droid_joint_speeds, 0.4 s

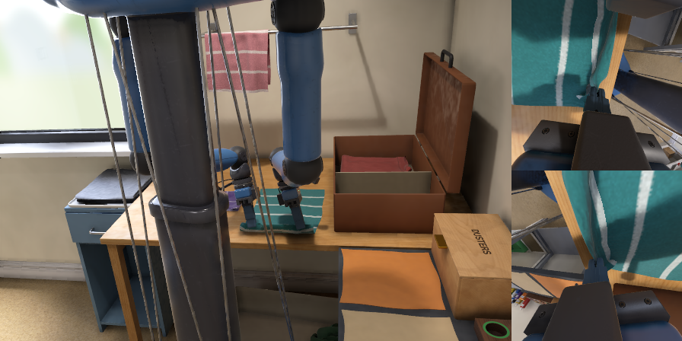R joints -29 -5 85 -9 -101 -75, 300 -133 799, -23 -31 -92, 93 20 -30, 2. L joints -29 -10 90 20 -86 -50, 270 24 800, -25 -25 -94, -93 -20 30, 2. Torso joints 798. Base. Camera -895 -507 1516, 85 37 -38, 37 -93 -8

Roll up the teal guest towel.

[0.10, 0.39, -0.54, 0.06, -0.31, -0.18, 0.95, 0.26, 0.31, -0.41, 0.24, -0.38, -0.17, 0.95, 0.000, 0.000, 0.000, 0.000]
